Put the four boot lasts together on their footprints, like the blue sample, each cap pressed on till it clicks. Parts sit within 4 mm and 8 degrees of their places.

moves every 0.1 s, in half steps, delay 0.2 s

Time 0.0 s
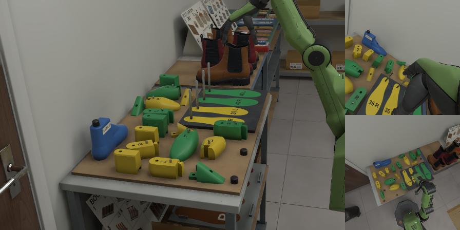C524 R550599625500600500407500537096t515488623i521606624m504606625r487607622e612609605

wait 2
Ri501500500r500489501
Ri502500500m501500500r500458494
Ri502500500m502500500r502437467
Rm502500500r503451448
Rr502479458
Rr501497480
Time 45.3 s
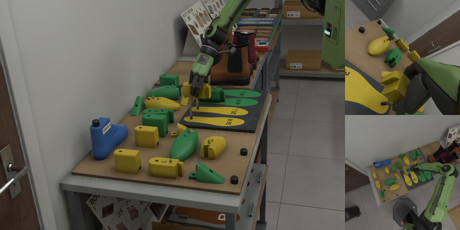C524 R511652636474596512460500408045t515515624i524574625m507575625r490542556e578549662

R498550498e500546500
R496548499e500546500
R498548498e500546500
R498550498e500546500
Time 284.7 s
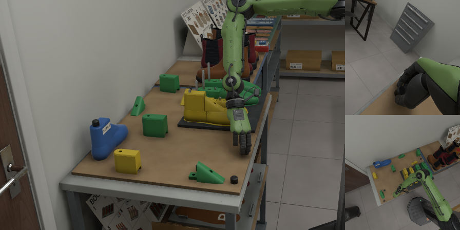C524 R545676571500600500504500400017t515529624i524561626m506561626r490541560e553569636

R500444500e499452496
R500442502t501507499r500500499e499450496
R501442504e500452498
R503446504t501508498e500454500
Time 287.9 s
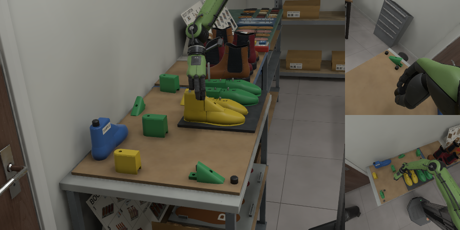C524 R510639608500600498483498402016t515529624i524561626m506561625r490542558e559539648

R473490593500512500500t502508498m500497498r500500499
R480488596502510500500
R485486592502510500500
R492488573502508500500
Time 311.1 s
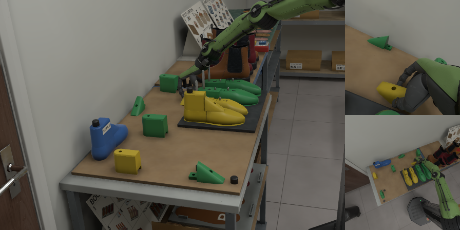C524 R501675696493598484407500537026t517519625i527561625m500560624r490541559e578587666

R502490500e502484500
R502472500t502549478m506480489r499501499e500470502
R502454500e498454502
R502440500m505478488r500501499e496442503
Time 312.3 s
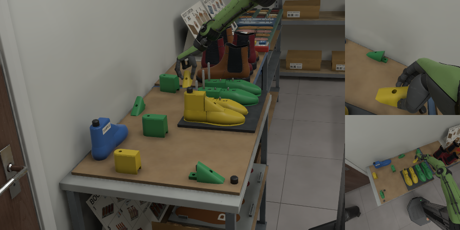C524 R501650696494598484407501537024t507522624i527558624m511565626r490543556e578562666

Rt517546479
R500500500
Rt517547479
hold
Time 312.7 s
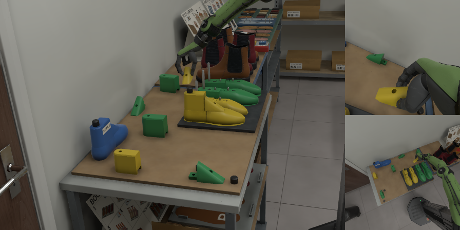C524 R501649696494598484407500537025t511522624i526559625m511564625r490543556e578560666

hold
B495500504
Ri493477489m494478488 B483500512
B467499522
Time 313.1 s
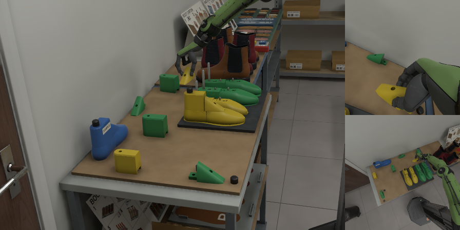C524 R501649696494598484407501537025t520520625i526560625m511561625r490543556e578560666

R503498506 B454499532
R503498507 B445498538
B440498541
R500500498i490477488m496479488 B440498541
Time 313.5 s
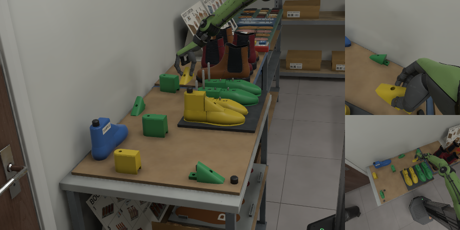C524 R501649697495598483404500529025t520520625i530559624m509561625r490543556e580560674

B445498537
B455499531
Rt502548478i496477490m501482490 B467499522
B483500512
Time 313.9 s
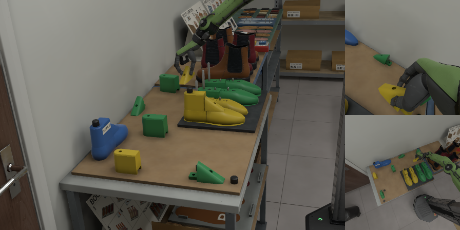C524 R500649699497598483402500518023t525521625i522561625m504558624r490543556e581560684

R501498496t497547479i496476489
Rt495543480m504482490
Rt496528484i495485493m502490496
Rt497526485i495482493m500496501
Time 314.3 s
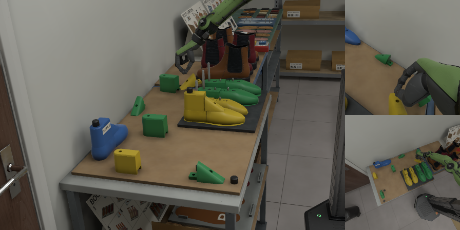C524 R500649699498598483401501516000t524544619i524552622m505542615r490543556e582560686

R501500506t491492506i500502503m501511511r500497510
Rt492492506i500499501m501512510
Rt494494505i500496500m501509507
Rt497501502i500496500
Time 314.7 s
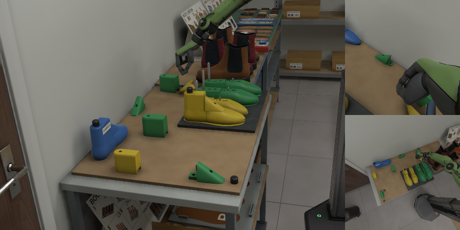C524 R500649699497598483401500516000t518542623i524554626m506548623r490540564e582560686

Rt499504500
Rt502519492i498491496m499491495r500501499
Rt504533482i495483492m498484490r500500497
Rt506542472i493478488m498479486r500500497
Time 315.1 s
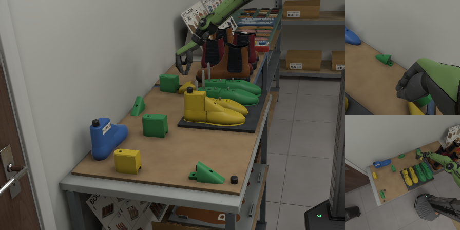C524 R500649699498598483401500516000t516543624i524551625m506550625r490540566e582560686

Rt506539474i493479489m498481487r500500497
Rt505534476i492481490m498486490r500500497
Rt505527479i494483490m498492494r500500497
Rt504525481i496483491m498494495r500500497
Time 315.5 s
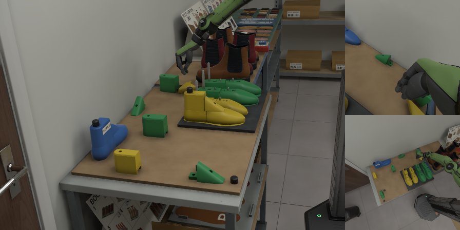C524 R500649699498598483401500516000t515555619i524548624m505540618r490540562e582560686

Rt505526479m498493494r500501497
Rt505526480i497482491m498494495
Rt506526481m498496496r500501498
Rt507525481i499482492m497497496r500501498
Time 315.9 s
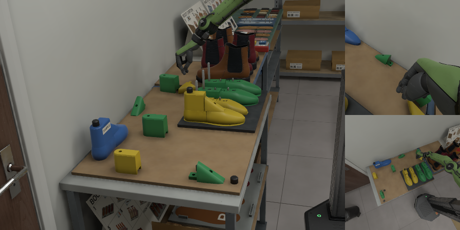C524 R500649699498598483401500516000t514554619i521548624m505539616r490541558e582560686

R497500496500500502500t507524482i500483492m497498496r500501499
R482504479500506510500t503507494i504498499m499511503r500500502
R461506459500512518500t500469507i508529505m501537512r500499505
R447506437501516524500t500444506i508546503m501559511r500497507
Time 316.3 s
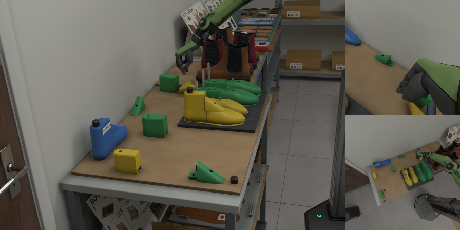C524 R497650696493598483402496519000t515554617i523549625m505541614r490542558e582561685

R443502428501520528500t497441507i505543501m497557508r500498507
R445494425501524528500t499462498i501522497m498532499r500500505
R447486427501526528500t500485498i499517497m499511499
R451478426499528527500t501495499i498513497m501502500
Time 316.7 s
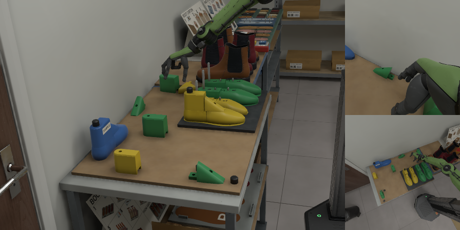C524 R486650683474595485407479531082t513497625i529589628m503599624r490540565e580565678

R457474427499530525500t501500500i498509498m502499501
R461466426498530523500i498503499
R466460429498532519500
R472454430497534517500t500501500i498499500m501499500
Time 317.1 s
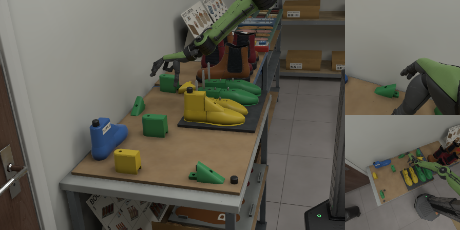C524 R476644668455589492421464550093t514493624i526601626m505601625r490540566e578569669

R481450432496536513500
R487444433496536509500i499499500
R496442436493536507500
R502444438491536504500t501501500i499499499m501499500
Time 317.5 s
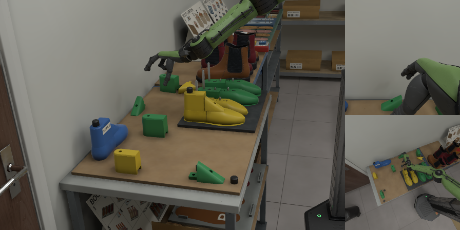C524 R471634654446584503440459569091t514494624i524600626m506600625r490540566e575571656

R509448443490536500500
R512460457491528496500
R511474471493518495500
R508488486
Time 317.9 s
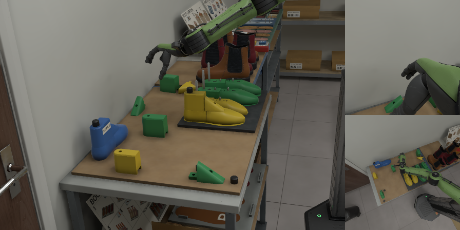C524 R472623643447584510459464584089t515495624i523598625m506599625r490540566e573569646

hold
R500500500500500500500
hold
hold
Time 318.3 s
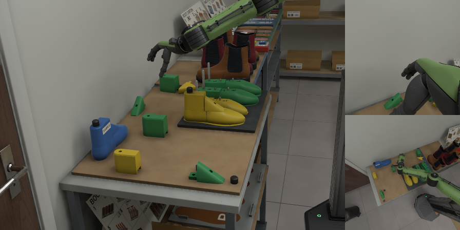C524 R473622641449585511462466586089t515495624i523598625m506599625r490540566e572568644

B500500499
B500500489
B500500473
R501500506 B500500460
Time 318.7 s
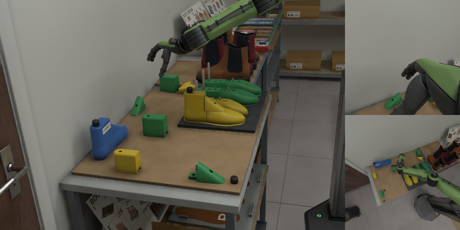C524 R473622645449585512463466587089t515495624i523598625m506599625r490540566e572568645

B500500461
B500500475
B502500489
R502498489 B507500489
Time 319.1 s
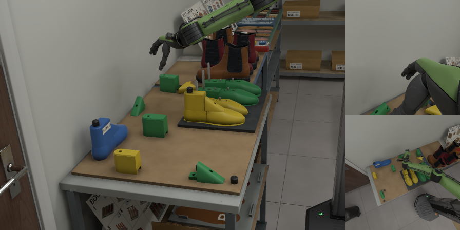C524 R473622667450585517472466590089t515495624i523599625m506599625r490540566e572568657

B514500478
R500500498 B522499464
R497502505 B528499452
R497502505 B534498443
